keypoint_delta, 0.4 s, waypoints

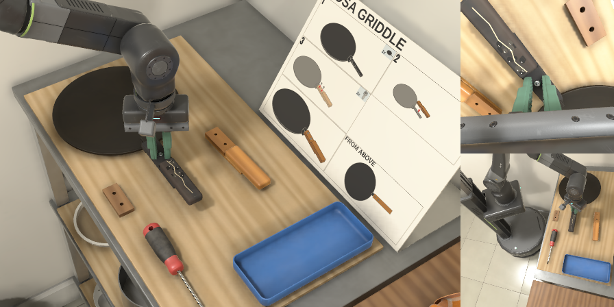R -128 936 877, 0 100 0, -100 0 -3, 14. Camera 996, 0 73 68, 100 0 0

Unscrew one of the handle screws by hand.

R500500500486500502514500499
